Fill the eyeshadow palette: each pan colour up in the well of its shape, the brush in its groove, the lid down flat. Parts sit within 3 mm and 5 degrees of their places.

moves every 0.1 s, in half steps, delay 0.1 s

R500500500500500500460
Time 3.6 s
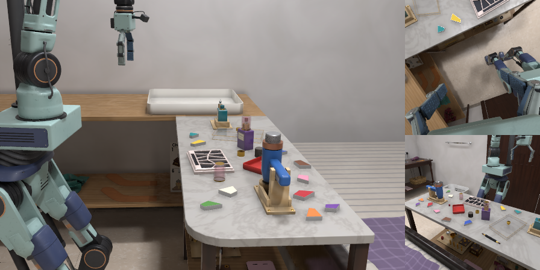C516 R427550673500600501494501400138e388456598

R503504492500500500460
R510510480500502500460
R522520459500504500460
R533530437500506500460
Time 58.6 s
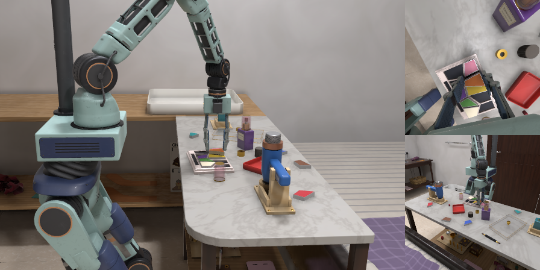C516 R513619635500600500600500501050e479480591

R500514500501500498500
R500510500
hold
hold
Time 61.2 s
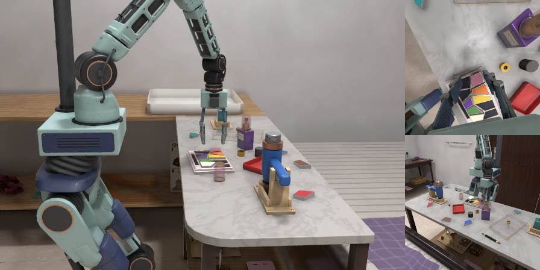C516 R510615650501600501600499501061e475478604

B496535500
B496536500
B496534500
B496533500
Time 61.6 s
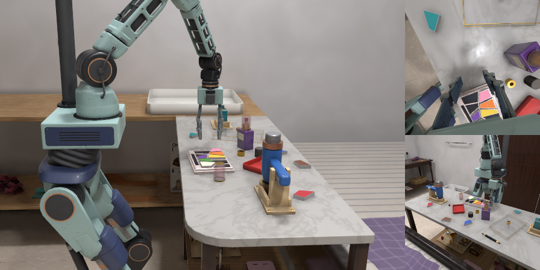C516 R507615665501600501600499501061e472478620

B497532500
B497528500
B497525500
B497520500
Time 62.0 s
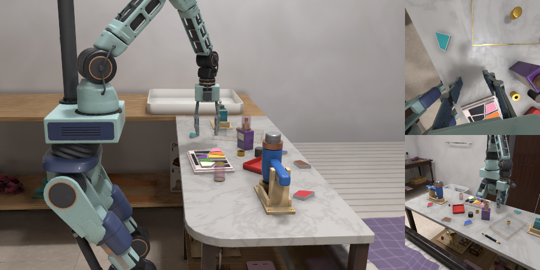C516 R504615678501600501600499501061e469478633

B498515500
B499510500
hold
hold
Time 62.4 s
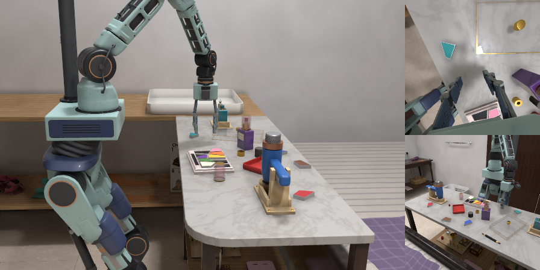C516 R503615683501600501600499501061e468478637

hold
hold
hold
hold
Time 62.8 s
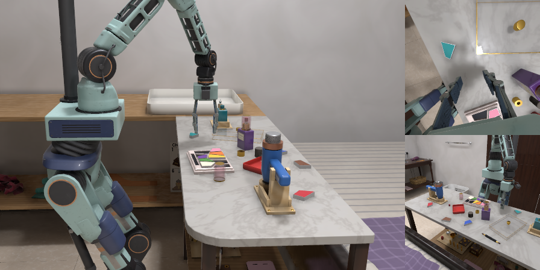C516 R503615683501600501600499501061e468478637

R504498485500496500491
R507494468500492500500
R514488443500484500500
R524484417500476500500
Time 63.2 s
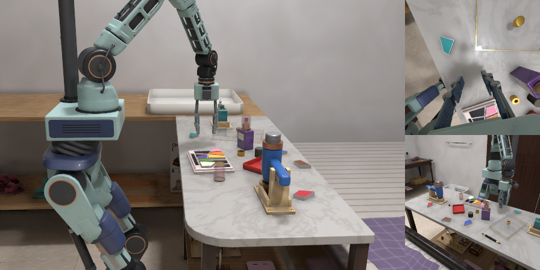C516 R505614676501600501600499508052e468476632

R536482399499468502500
R549482391499462502500
R565484396499456502500
R581486406499452502500
